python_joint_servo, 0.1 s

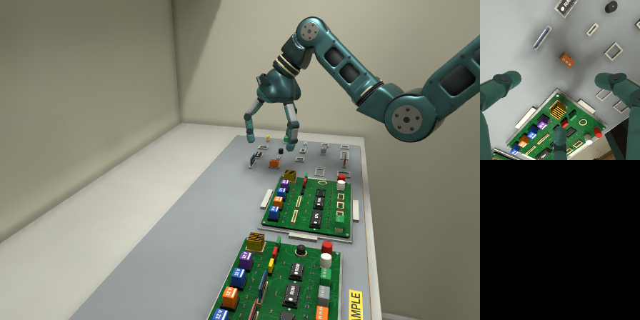R joints 41 32 96 22 -94 153, 480 -294 107, -1 0 -100, -100 10 1, 101, tips 0 -63 153, 50 29 153, -48 28 153. Torso joints 672. Base. Camera 560 524 388, 1 -92 -38, -100 -1 0
arm.servo_j([0.713, 0.559, 1.673, 0.378, -1.635, 2.667])
arm.gripper.move(0.101)
arm.move_thumb(0.000, -0.063, 0.153)
arm.move_index(0.050, 0.029, 0.153)
arm.move_middle(-0.048, 0.028, 0.153)
torso.move(0.672)
base.move(0.000, 0.000, 0.000)

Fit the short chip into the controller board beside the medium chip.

arm.servo_j([0.756, 0.628, 1.543, 0.445, -1.611, 2.551])
arm.gripper.move(0.082)
arm.move_thumb(0.000, -0.055, 0.153)
arm.move_index(0.040, 0.023, 0.153)
arm.move_middle(-0.038, 0.022, 0.153)
